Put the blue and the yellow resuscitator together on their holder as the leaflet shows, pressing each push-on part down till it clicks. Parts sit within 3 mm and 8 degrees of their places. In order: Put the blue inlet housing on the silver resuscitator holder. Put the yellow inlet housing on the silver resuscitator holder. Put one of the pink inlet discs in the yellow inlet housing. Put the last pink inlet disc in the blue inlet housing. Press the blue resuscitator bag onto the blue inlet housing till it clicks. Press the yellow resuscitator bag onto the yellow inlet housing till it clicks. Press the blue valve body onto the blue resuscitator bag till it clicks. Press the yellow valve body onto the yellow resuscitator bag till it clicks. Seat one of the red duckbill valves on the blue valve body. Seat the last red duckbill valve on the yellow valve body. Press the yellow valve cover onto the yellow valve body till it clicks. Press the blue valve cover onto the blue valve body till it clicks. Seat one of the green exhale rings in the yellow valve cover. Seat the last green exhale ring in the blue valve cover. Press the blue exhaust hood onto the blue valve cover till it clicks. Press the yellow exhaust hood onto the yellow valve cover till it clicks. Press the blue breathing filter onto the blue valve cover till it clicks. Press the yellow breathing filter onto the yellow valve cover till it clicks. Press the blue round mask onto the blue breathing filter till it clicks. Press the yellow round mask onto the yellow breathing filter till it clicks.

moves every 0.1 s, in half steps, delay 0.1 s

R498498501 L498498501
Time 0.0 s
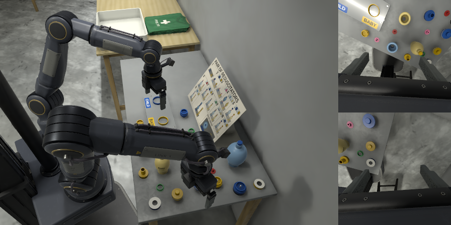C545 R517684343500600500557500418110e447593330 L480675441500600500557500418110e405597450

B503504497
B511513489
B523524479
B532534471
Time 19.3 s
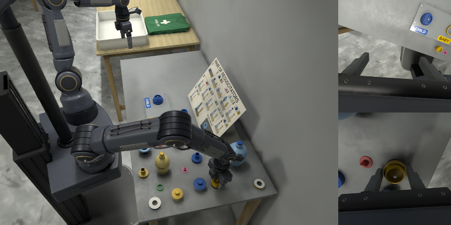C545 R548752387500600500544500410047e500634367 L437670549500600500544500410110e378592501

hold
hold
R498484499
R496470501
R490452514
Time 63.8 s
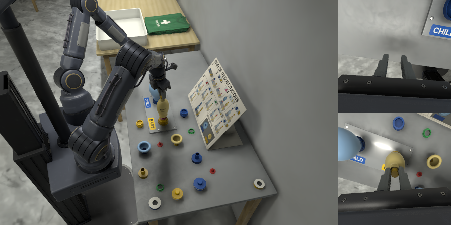C545 R486707481510599507559500420016e468605412 L437730549500600500528500404027e402607523

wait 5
R499498496
hold
hold
hold
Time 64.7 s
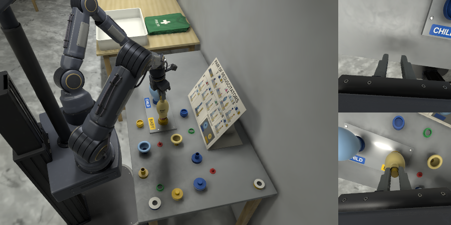C545 R486708481510599507559500420016e469605413 L437730549500600500528500404027e402607523

R499502498499500502500
R499508496
R499512496499500502500
R499510498e512510503
R499508498
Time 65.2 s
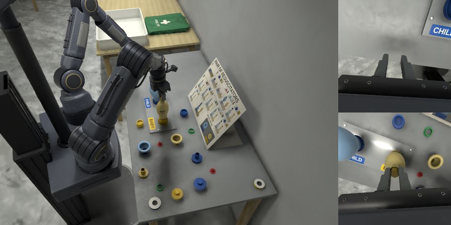C545 R486710480509599507559500420016e469606413 L437730549500600500528500404027e402607523

R499506498
hold
hold
hold
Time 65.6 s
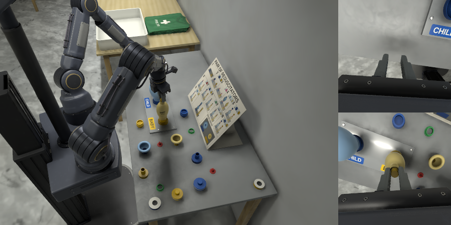C545 R486711481509599507559500420016e471607413 L437730549500600500528500404027e402607523

R501498498500500500540
R501498498500500500540
R499498498500500500540
R499498498500500500540
R499498498500500500540
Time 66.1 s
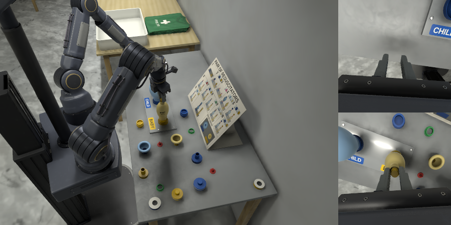C545 R486711481509599506559500420026e471607414 L437730549500600500528500404027e402607523

R499500498500500500529
hold
hold
hold
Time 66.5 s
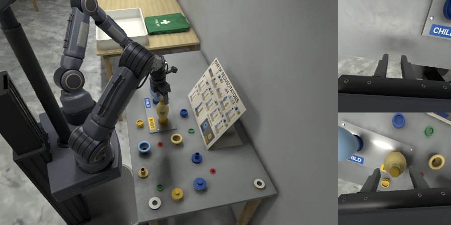C545 R486711481509599506559500420062e471607414 L437730549500600500528500404027e402607523

hold
hold
hold
hold
